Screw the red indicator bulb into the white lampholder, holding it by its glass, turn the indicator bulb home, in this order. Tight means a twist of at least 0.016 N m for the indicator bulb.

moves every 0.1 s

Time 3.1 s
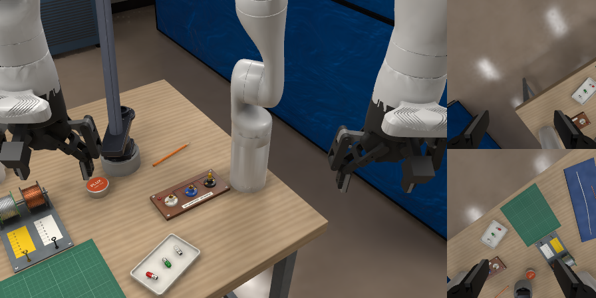C540 R443607368500600500400500499085e384515419 L559605361500600500400500499086e515511425

hold
R502505501499498500500
R505513503497494500500
R509521505494489500500
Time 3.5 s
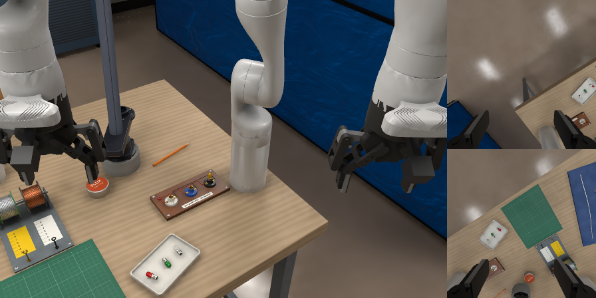C540 R444611368500600497400500492085e385515420 L559605361500600500400500499086e515511425

R512527506492485499500
R514531508491484498500
R515533508491484497500
R515533508491483497500
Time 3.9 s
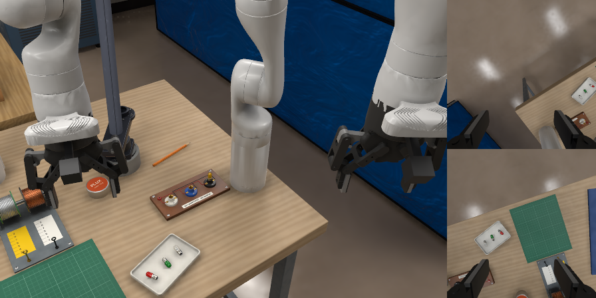C540 R450625371505599485405500469085e385515422 L559605361500600500400500499086e515511425

R515533508491483496460
R516533508491483495460
R515533508491483495460
R514533508492483495463
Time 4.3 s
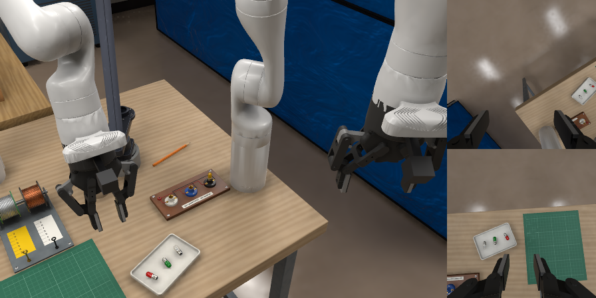C540 R457640374516596475416500445030e388515422 L559605361500600500400500499086e515511425

R513533507492483494500e508504494
R512531506493484494500e509506490
R510528506494486494500e511506493
R507525504495487494500e515506499
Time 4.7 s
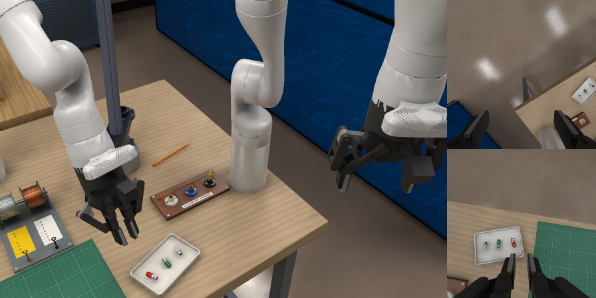C540 R462653377530591471431499428017e393518419 L559605361500600500400500499086e515511425

R505523504496488495500e518507503
R504520502496490495500
R504519503497490495500
R503519502497490495500
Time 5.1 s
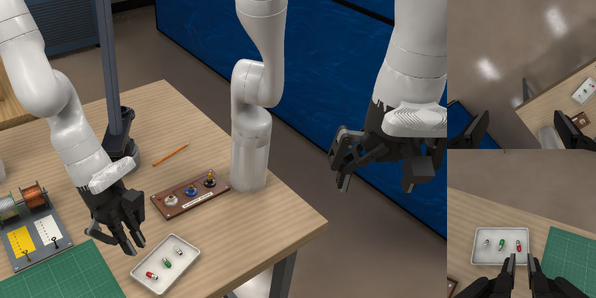C540 R464662378541587472443500418017e403521421 L559605361500600500400500499086e515511425

R502518501497490495500
R501518501498491496500
R500514499498493496500
R500510500498495497500
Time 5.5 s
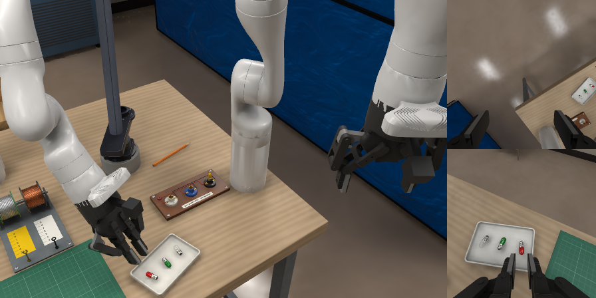C540 R464669378549584475454500411017e414528423 L559605361500600500400500499086e515511425

R500506500499497498500
R500503500499498499500
R499502499
hold
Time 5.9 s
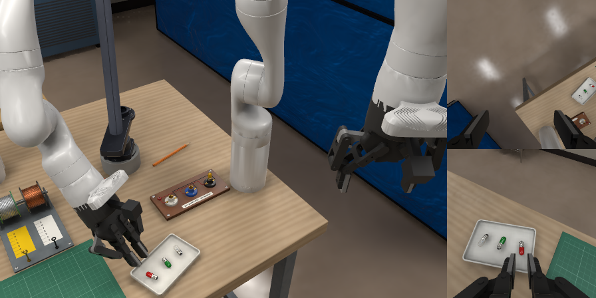C540 R464670378551583475457500410017e417530423 L559605361500600500400500499086e515511425

hold
hold
R504505498
R507511496
R508514496
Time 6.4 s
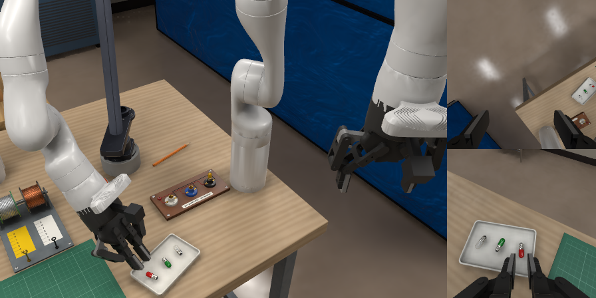C540 R466673377550583475457500410017e420532422 L559605361500600500400500499086e515511425

R509514496
R507512497
R505508497
R503504498
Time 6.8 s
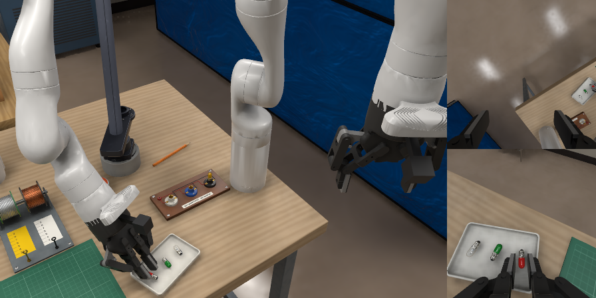C540 R469678376551583475457500410017e425537421 L559605361500600500400500499086e515511425

R501503499
hold
hold
R500500500500500500490
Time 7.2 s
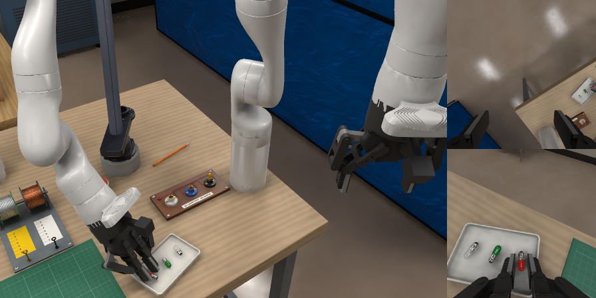C540 R469679376551583475457500410017e426538420 L559605361500600500400500499086e515511425

hold
hold
hold
hold
hold
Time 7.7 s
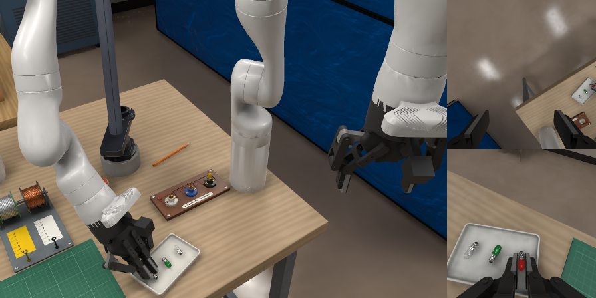C540 R469679376551583475457500410009e426538420 L559605361500600500400500499086e515511425

R500493500500500500497
R500485500500500500497
R501477499500500500497
R500475500501500500497
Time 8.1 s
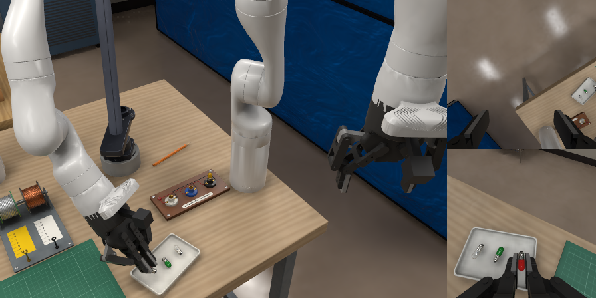C540 R469671376551583475457500410009e420533421 L559605361500600500400500499086e515511425

R501482500500500500497
R500495500500500501497
R500501501500500501497
R500500499500500500497
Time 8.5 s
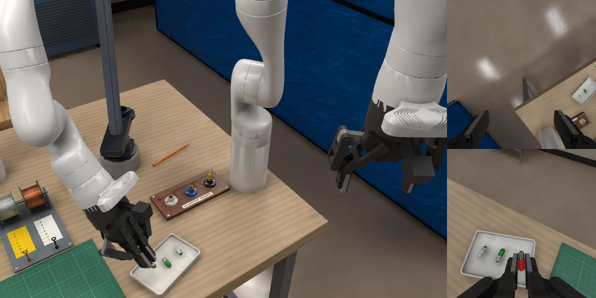C540 R469668375550583475456499410009e415529421 L559605361500600500400500499086e515511425

R500500501501500500497
R501500503502502503497e496498500
R502499505503504505497e492495498
R501500506504505506497
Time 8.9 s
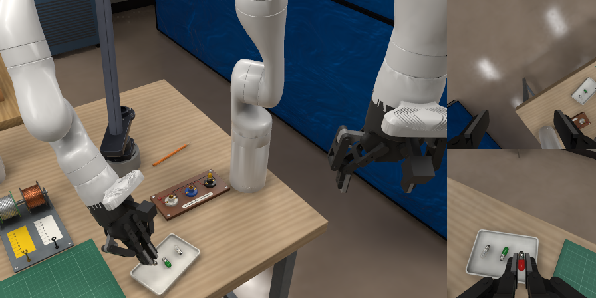C540 R470668377545586477453501412009e413528420 L559605361500600500400500499086e515511425

R501498503503505507497
R503497503503504506497
R503497503503504505500
R500499504503504505500
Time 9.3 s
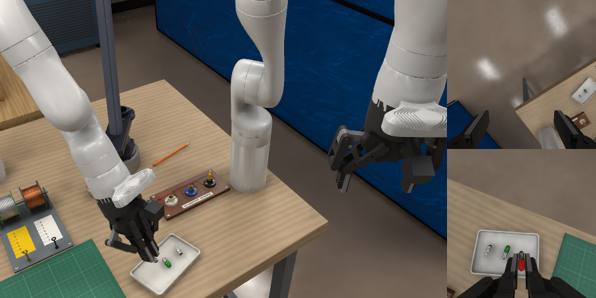C540 R470667379536591478447500415009e405527409 L559605361500600500400500499086e515510425

R501499505503504505500
R501500505504505506497e496505485
R502500506506506508497e501507488
R503498508507507509500e506507491
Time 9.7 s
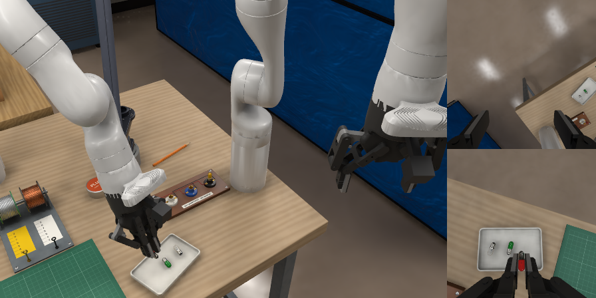C540 R471667381524595481440500420009e403529403 L559605361500600500400500499086e515510425

R503498511508508510500e509509492
R503499512509509511500
R504499513510510511500
R504499512511510511497
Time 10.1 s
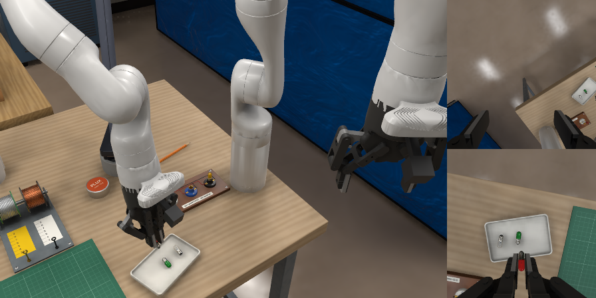C540 R472666386507599493429500430009e407533398 L559605361500600500400500499086e515510425

R504499513511510511497
R503499513511510511500
R503500513512510510497
R503501513513510510497
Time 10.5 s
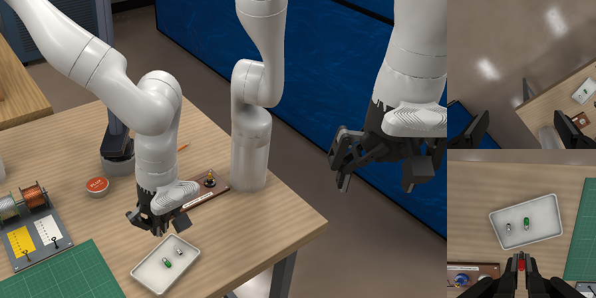C540 R474665392492599511419500441009e414542393 L559605361500600500400500499086e515510425

R503501513513510509497
R503501513513510509500
R502502512513511508497
R501503513513511508500
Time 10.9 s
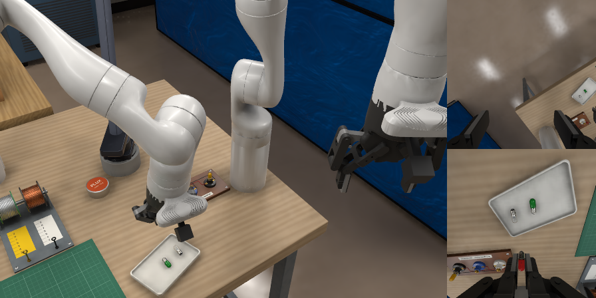C540 R475665398483593532411500455009e419552386 L559605361500600500400500499086e515510425

R502503513513510507497
R502503513514510506500
R502503512515511506500
R502504512515511505500
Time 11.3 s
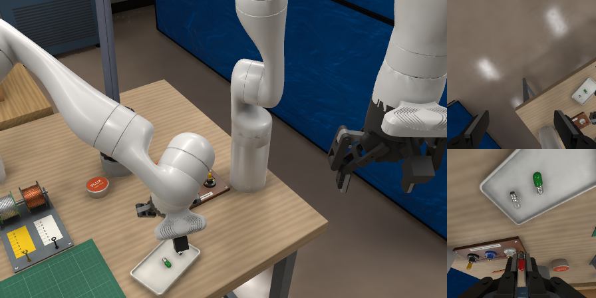C540 R476665404482582554405499469009e422563379 L559605361500600500400500499086e515510425

R502504512515510504500
R501504513515510504500
R500505512515510504500
R501505511515510503500
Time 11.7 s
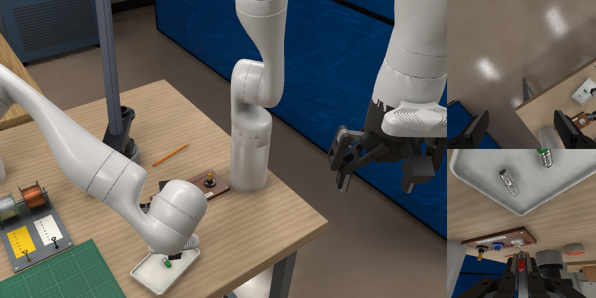C540 R476667410487567573401499483009e421575371 L559605361500600500400500499086e515510425

R501504509513509502500
R501503507509507501500
R500502504506504500500
R500501502503502500500
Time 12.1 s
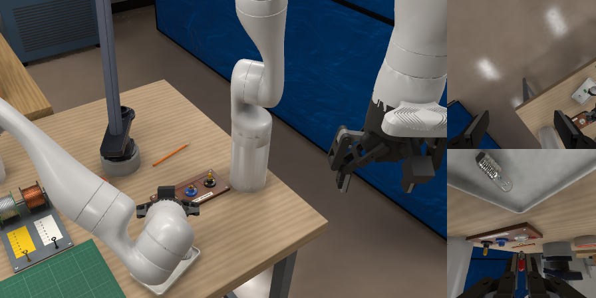C540 R477668412493557582400499492009e418582366 L559605361500600500400500499086e515510425

hold
hold
R500500500500500500500
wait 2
R499501505
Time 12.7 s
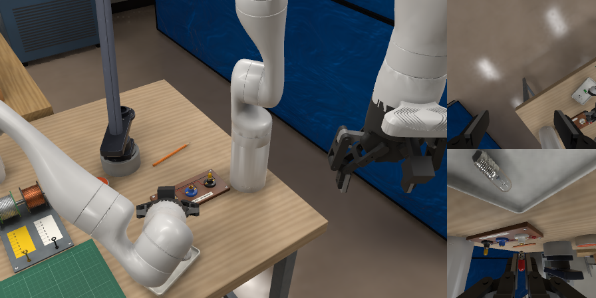C540 R477668412493557582400499493009e418582365 L559605361500600500400500499086e515511425

R499501511
R499501515
R499501515e502492505
R498504514
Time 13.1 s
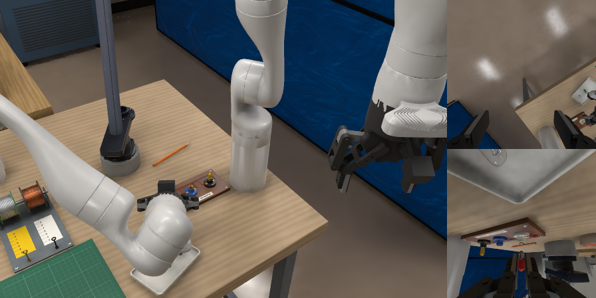C540 R476669418493557582400499492009e418580367 L559605361500600500400500499086e515511425

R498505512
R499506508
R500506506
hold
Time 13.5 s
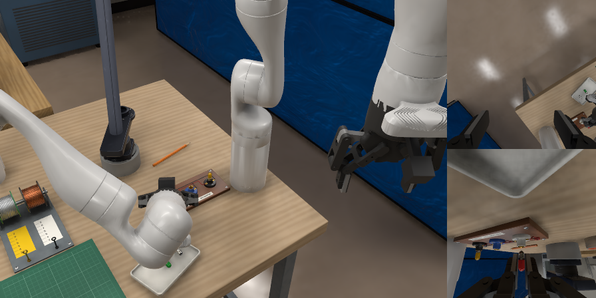C540 R476672422493557582400499492009e419580367 L559605361500600500400500499086e515511425

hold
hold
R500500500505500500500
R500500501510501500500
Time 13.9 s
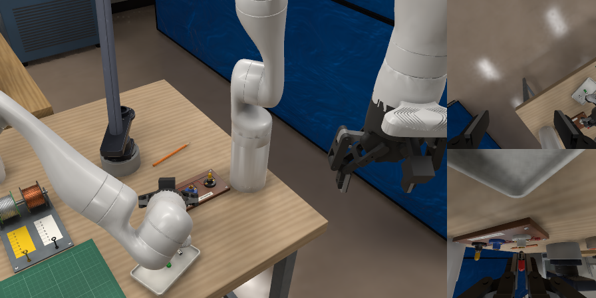C540 R476671423493555584400499492009e419582366 L559605361500600500400500499086e515511425

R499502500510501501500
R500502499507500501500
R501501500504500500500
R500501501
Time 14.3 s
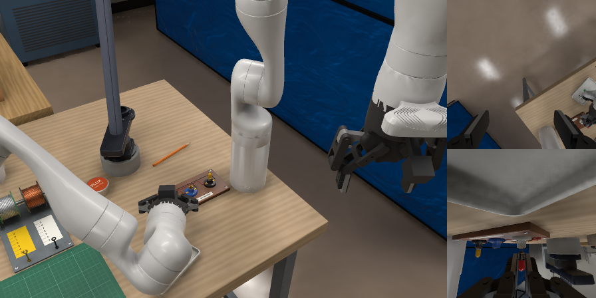C540 R476672422493545589400499493009e419590363 L559605361500600500400500499086e515510425

hold
hold
R500501499
R500502500500499500500
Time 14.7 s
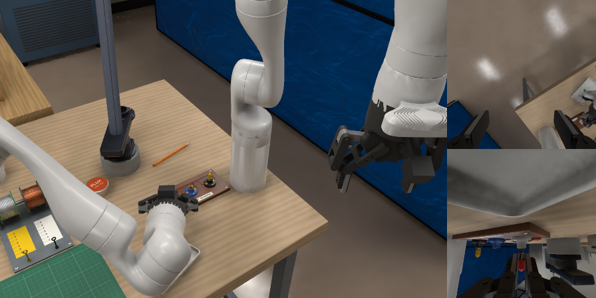C540 R476672422494545589400500493009e418590363 L559605361500600500400500499086e515511425

R500503500
R500504501
R500504500
R500504500500502501500
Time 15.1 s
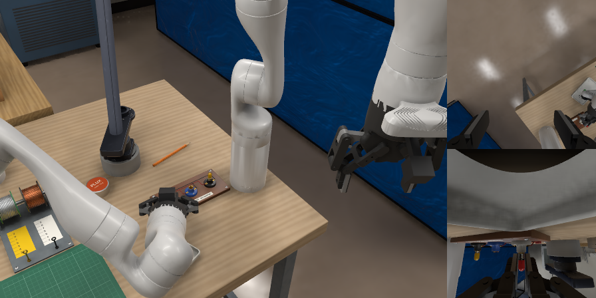C540 R476674423493544589400499493009e419592363 L559605361500600500400500499086e515511425

R499502500500508500500
R498502500500516500500
R498502500500519500500
R498501500500519501500
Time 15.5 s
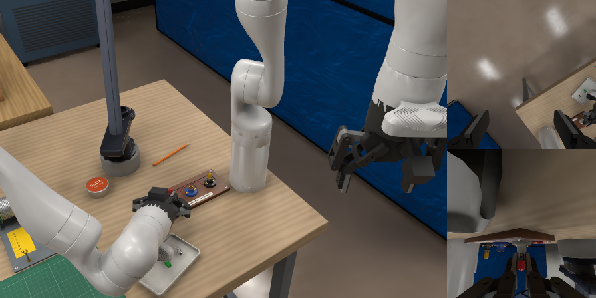C540 R475674423514544589401500516009e408586358 L559605361500600500400500499086e515511425

R498501500500519501500
R498501500500520500500e466486488
R498501501500520500500
R498501501500518500500
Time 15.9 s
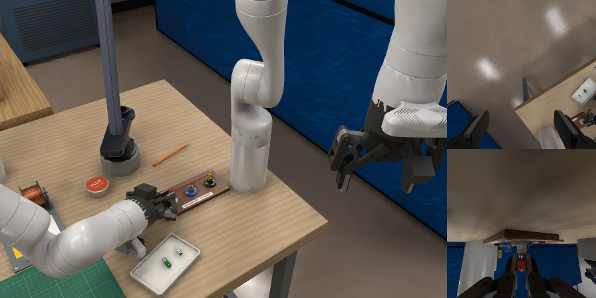C540 R474674423540545580410500544009e393580352 L559605361500600500400500499086e515511425

R499501500500510501500
hold
R500501500500500500500
hold
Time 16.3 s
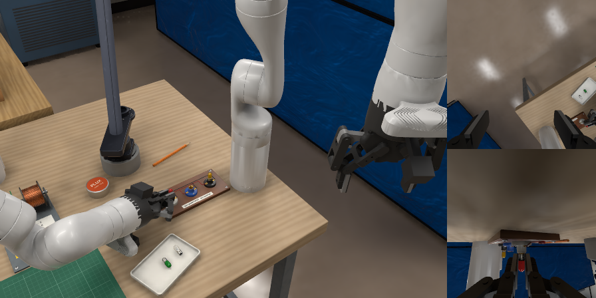C540 R474674423544544578413500550009e388580351 L559605361500600500400500499086e515511425

R500501500500500500497
R500501500500500501497
R500499500500500501497
R500498500500499500497
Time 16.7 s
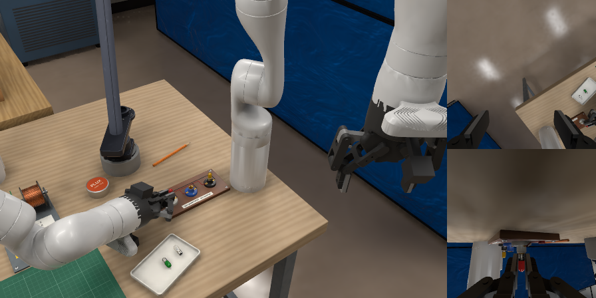C540 R474674423544545578413499550009e388579351 L559605361500600500400500499086e515511425

hold
R500498500500500500500
R500498500500500500497
R500498500500500500497
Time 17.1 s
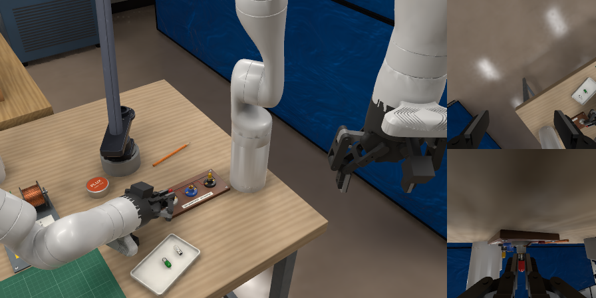C540 R474674423544545578413499550009e388579351 L559605361500600500400500499086e515511425

hold
hold
R500498500501500500514
hold
hold
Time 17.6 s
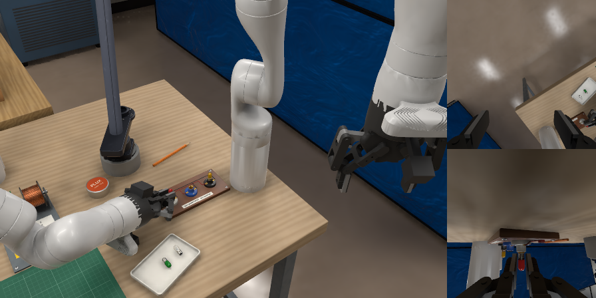C540 R474673423544544578413499550019e388579351 L559605361500600500400500499086e515511425

hold
R500501499497497501500
R501500500493492503500
R502499501489488505500
